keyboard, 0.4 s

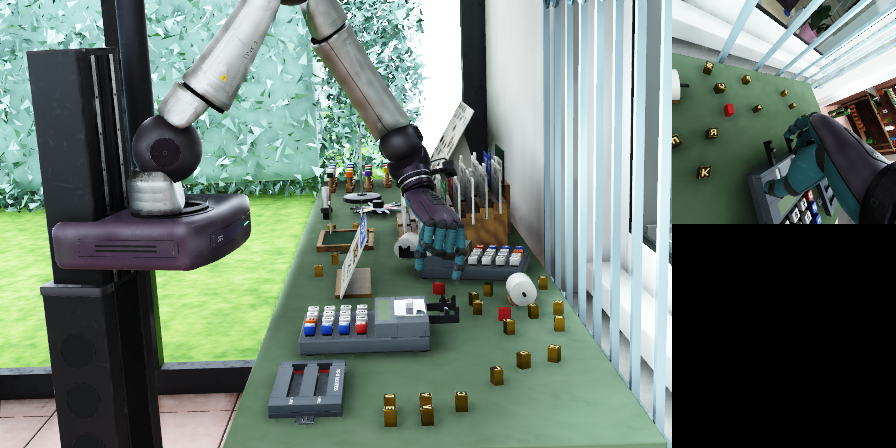R 154 397 1479, -15 98 -11, 60 0 -80, 51, tips 15 1 125, 15 92 126, 6 44 74, -10 40 66, -21 39 60. Base. Camera 501, -1 21 98, 100 5 0

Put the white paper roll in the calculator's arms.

> d86 f5 w62 k6 q26 j3
